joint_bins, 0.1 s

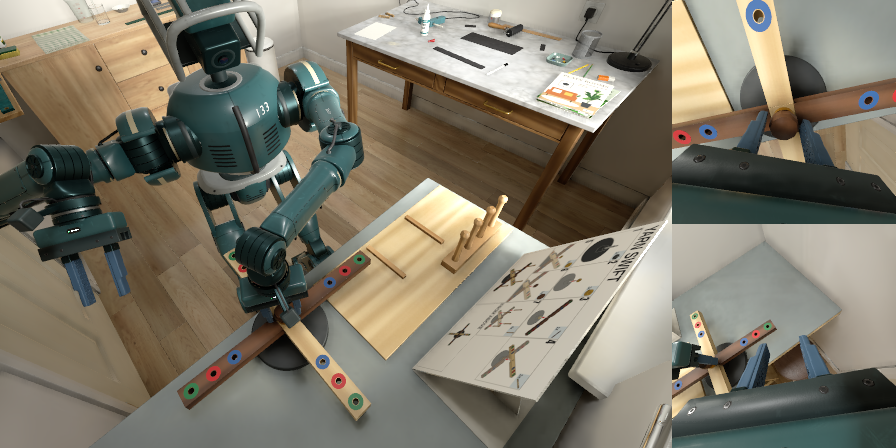R joints 108 77 -73 129 -104 93 59, 434 -333 254, 68 -12 -72, -18 -98 -1, 43. L joints 99 -11 -93 47 -80 92 44, 527 -90 100, 0 -1 -100, -22 -97 1, 46. Torso joints 248. Base. Camera 849 -111 716, -58 27 -77, 48 88 -5

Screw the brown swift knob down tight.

128 128 128 128 128 128 128 99 129 128 127 128 129 127 167 106 128 128 128 128
